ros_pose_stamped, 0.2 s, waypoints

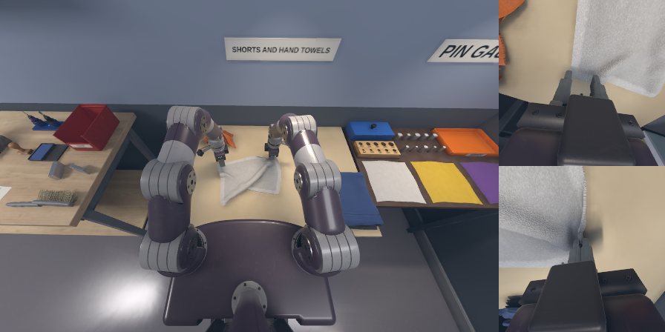R 567 -128 832, 4 0 -100, 100 0 4, 4. L 516 151 865, 1 0 -100, -96 -26 -1, 37. Base. Head 0 58. Camera 13 0 1623, 53 0 -85, 0 -100 0
right_pose: {position: {x: 0.5671, y: -0.1281, z: 0.8317}, orientation: {x: 0.708, y: 0.706, z: 0.012, w: 0.014}}
right_gripper: {position: 0.0041}
left_pose: {position: {x: 0.5159, y: 0.1507, z: 0.8648}, orientation: {x: -0.795, y: 0.607, z: -0.004, w: 0.003}}
left_gripper: {position: 0.0374}
base: {forward: 0.0000, left: 0.0000, turn_left: 0.000}
head: {pan: -0.001, tilt: 1.011}

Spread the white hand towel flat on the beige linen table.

right_pose: {position: {x: 0.5673, y: -0.1282, z: 0.8316}, orientation: {x: 0.708, y: 0.706, z: 0.015, w: 0.017}}
right_gripper: {position: 0.0000}
left_pose: {position: {x: 0.5162, y: 0.1477, z: 0.8297}, orientation: {x: -0.799, y: 0.601, z: -0.003, w: 0.001}}
head: {pan: 0.009, tilt: 1.011}
